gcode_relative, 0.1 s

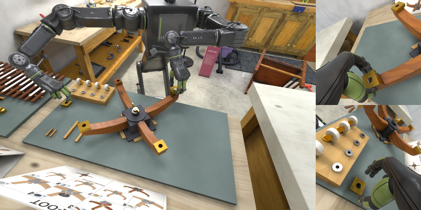R 252 -632 825, 0 1 -100, 49 87 1, 54, tips 15 12 124, 24 81 126, 6 81 126, -10 40 65, -21 39 59. L 417 -77 926, 0 0 -100, -97 -25 0, 35, tips 15 -21 124, 24 -71 125, 7 -71 125, -10 -43 56, -22 -42 51. Base. Camera 922 -345 1385, -65 24 -72, 28 96 7

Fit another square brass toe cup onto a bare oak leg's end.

T1 G91 G1 X0.0 Y0.0 Z0.0 A0.0 B0.0 C0.0 S54.2
T2 G91 G1 X0.6 Y0.1 Z-3.2 A0.0 B0.0 C0.0 S20.1
